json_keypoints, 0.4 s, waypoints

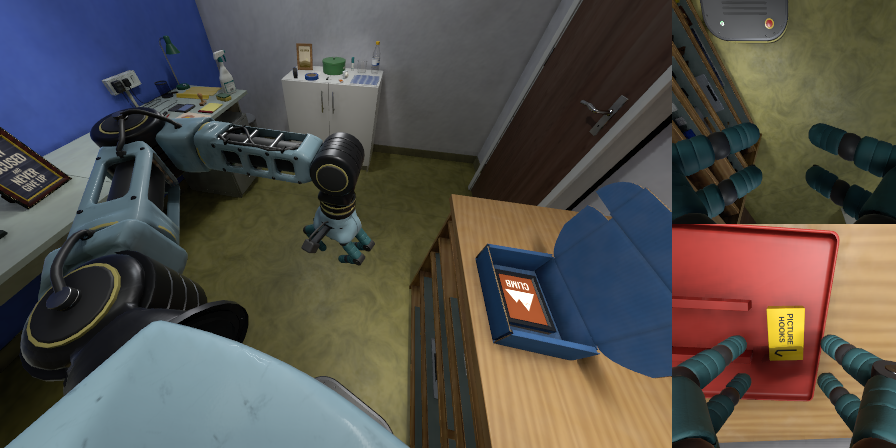R 303 -682 911, 1 0 -100, 95 33 1, 59, tips 19 -38 131, 19 37 131, -19 38 131, -19 -37 131. L 344 192 1012, 0 1 -100, 1 100 1, 32, tips 19 24 109, 19 -24 109, -19 -24 109, -19 24 109. Base. Camera 117 42 1417, 54 36 -76, 56 -83 0
{"right": {"points": [301.6, -682.5, 1030.5, 265.5, -694.8, 910.1, 340.2, -669.0, 911.0], "thumb": [18.6, -37.7, 131.1], "index": [18.6, 37.4, 131.1], "middle": [-18.6, 37.7, 131.1], "ring": [-18.6, -37.5, 131.4]}, "left": {"points": [343.5, 190.9, 1131.9, 344.1, 217.6, 1012.1, 343.7, 165.7, 1011.8], "thumb": [18.6, 23.9, 109.1], "index": [18.6, -24.2, 109.5], "middle": [-18.6, -24.1, 109.1], "ring": [-18.6, 24.4, 109.4]}, "base": [0.0, 0.0, 0.000]}

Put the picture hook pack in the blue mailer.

{"right": {"points": [304.4, -678.1, 976.2, 267.5, -691.3, 856.1, 342.4, -666.1, 856.4], "thumb": [18.6, -37.9, 131.1], "index": [18.6, 37.8, 131.1], "middle": [-18.6, 38.1, 131.1], "ring": [-18.6, -37.7, 131.4]}, "left": {"points": [343.6, 190.8, 1131.9, 344.2, 217.4, 1012.1, 343.8, 165.4, 1011.8], "thumb": [18.6, 24.1, 109.1], "index": [18.6, -24.6, 109.4], "middle": [-18.6, -23.8, 109.0], "ring": [-18.6, 24.4, 109.5]}, "base": [0.0, -0.2, 0.000]}
